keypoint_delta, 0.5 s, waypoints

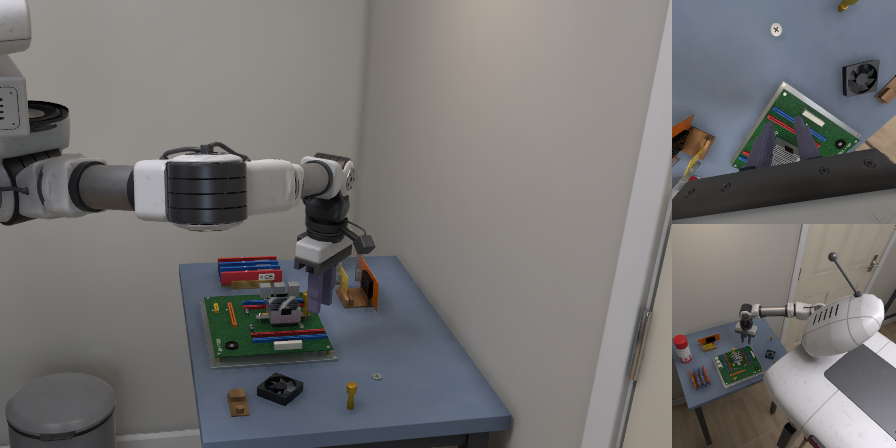R 10 630 1259, -2 100 0, -49 -1 -87, 28. Base. Camera 725, 2 36 93, 100 -6 0

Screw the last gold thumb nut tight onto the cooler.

R521500434457500500542501495
